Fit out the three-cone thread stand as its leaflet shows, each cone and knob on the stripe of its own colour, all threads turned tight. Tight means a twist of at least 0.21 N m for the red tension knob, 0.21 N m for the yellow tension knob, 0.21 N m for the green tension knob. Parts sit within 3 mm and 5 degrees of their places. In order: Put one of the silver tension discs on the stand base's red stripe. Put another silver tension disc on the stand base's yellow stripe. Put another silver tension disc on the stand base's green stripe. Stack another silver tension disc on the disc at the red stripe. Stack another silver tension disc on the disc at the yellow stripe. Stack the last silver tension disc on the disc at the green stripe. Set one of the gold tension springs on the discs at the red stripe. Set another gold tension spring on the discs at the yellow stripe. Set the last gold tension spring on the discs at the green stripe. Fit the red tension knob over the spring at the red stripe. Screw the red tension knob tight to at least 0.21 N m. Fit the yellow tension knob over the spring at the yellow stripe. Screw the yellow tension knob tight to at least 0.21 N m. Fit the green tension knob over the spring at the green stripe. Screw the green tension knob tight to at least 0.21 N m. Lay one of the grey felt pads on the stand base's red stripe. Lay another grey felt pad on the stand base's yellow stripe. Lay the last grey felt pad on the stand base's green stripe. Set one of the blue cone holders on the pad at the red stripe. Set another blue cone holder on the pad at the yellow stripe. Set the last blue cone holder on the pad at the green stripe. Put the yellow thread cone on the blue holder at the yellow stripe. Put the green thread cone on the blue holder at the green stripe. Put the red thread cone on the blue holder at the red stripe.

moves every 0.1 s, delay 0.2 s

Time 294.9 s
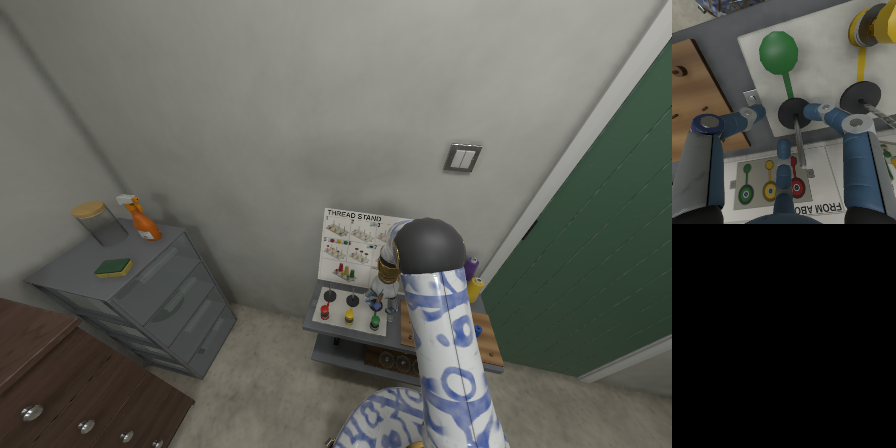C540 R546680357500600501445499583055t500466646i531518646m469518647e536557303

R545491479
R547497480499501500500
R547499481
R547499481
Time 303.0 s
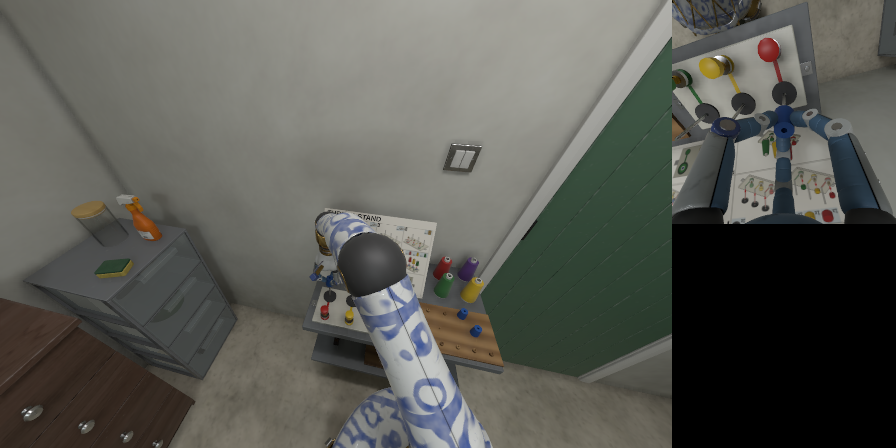C540 R496663371500600500446500584018t500483646i514508646m484508646e515563301

hold
R500500500
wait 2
R500500500
R500504500
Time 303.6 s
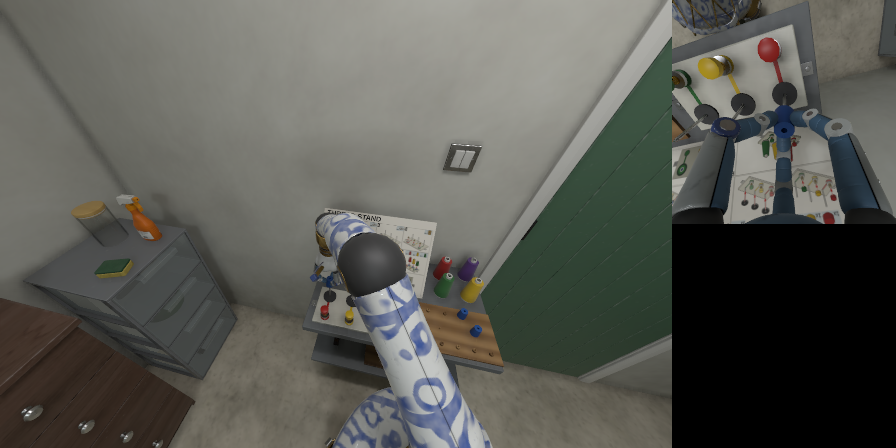C540 R496664370500600500446500584018t500483646i514508646m484509646e515563301

R500510500
R500518500
R500527500m520490488
R501531500
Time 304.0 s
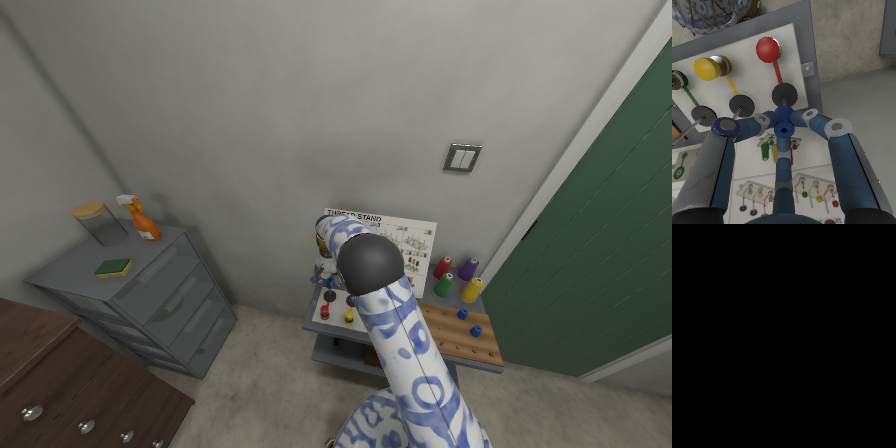C540 R496668371500600500446500584018t500483646i514508646m484509646e514565303

R501529500
R501523499
R500515500
R500507500
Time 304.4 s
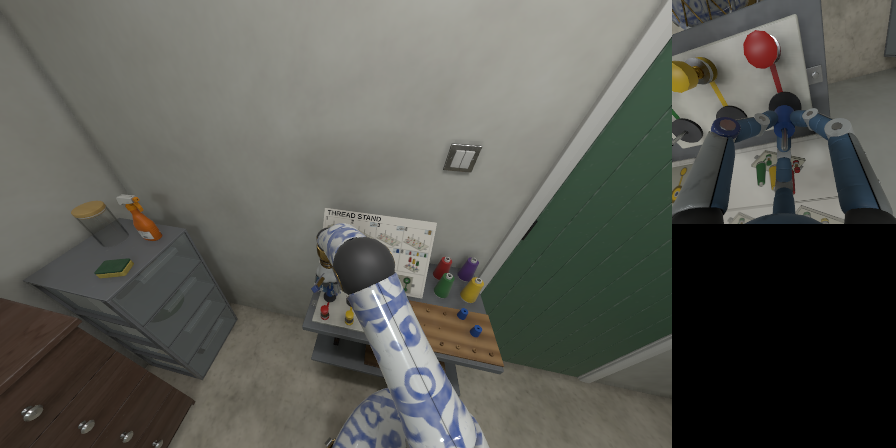C540 R496681370500600500446500584018t500484646i514508646m484509646e513570307

R500502500
hold
hold
hold
R500499500500499499500t500507497i490495495m510494495
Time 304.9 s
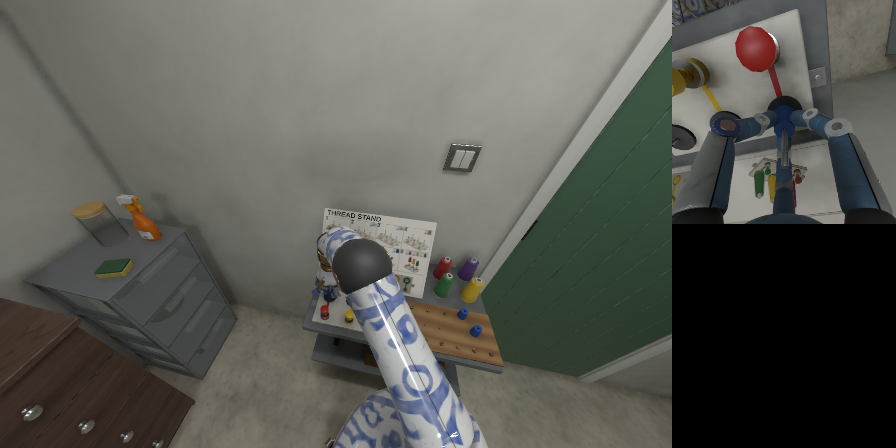C540 R496683371500600500446500584018t500484646i514508646m485509646e513571307

Rt500499500i499500500m501500500
R500499500500499500500i501500500m499500500
R501498500t500499500i501501500m499501500
R501492498t500498499i501501499m499501499
R503486495t500497499i502501499m498501499
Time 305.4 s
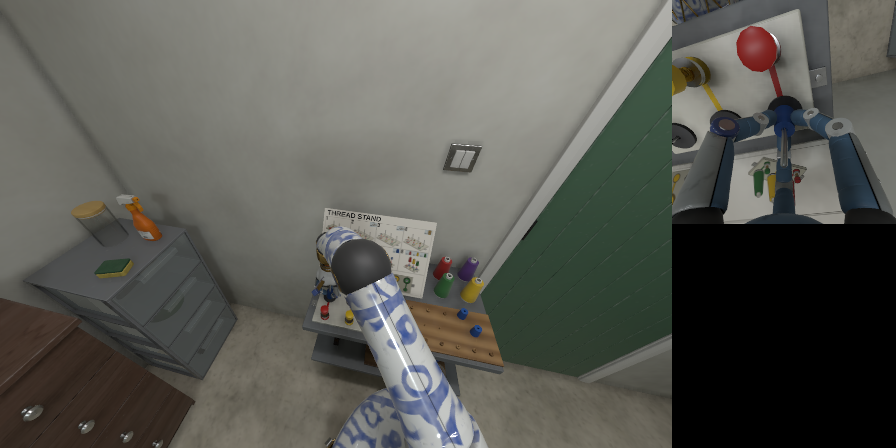C540 R496682371500600500445500584022t500482646i516509647m483510647e513571307

R511481485t500495500i505503500m495502500
R520479474i506503500m495502500
R526480465t500497501m497502500
R530483462t500498501i501501500m499501500
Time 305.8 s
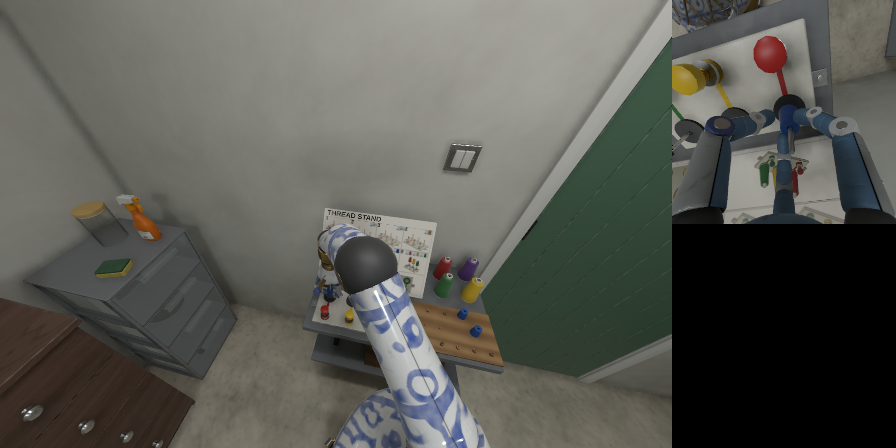C540 R500676366500600500445500584029t500478646i520511646m480512646e516562301

R533485462
R536487463
R538488465e519478475
R540490466e519481476
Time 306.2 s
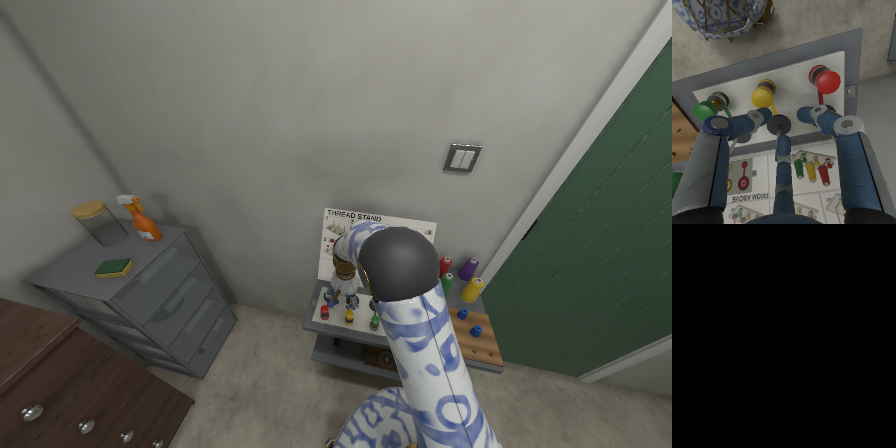C540 R513669350500600501445499584034t500475647i522513646m478513646e525549290

R541491469e521484478
R544492472e522486481
R547495477e521489485
R549497482e520493490
